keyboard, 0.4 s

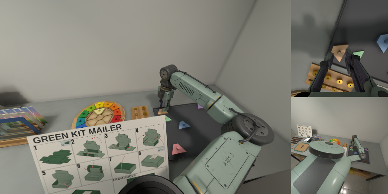R 117 482 479, 0 100 0, 54 0 -84, 34. Base. Camera 1343, 0 64 77, 100 0 0

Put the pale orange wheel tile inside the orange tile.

> d1 f16
